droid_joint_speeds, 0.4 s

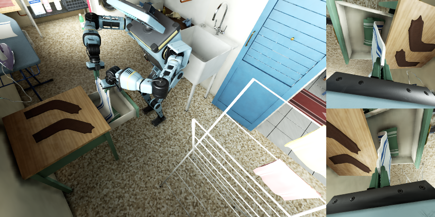R joints 128 28 -100 100 87 -64 -18, 554 -51 927, 25 26 -93, -97 1 -26, 3. L joints 123 37 -95 104 86 -64 -24, 553 93 919, 24 -32 -92, 97 0 26, 3. Torso joints 378. Base. Camera 796 889 1806, -43 -40 -81, -77 63 10

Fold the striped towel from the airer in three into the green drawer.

[-0.05, 0.05, -0.05, 0.21, -0.15, 0.05, 0.19, 1.00, -0.06, 0.07, -0.05, 0.20, -0.16, 0.06, 0.16, 1.00, -0.003, 0.000, 0.000, 0.000]
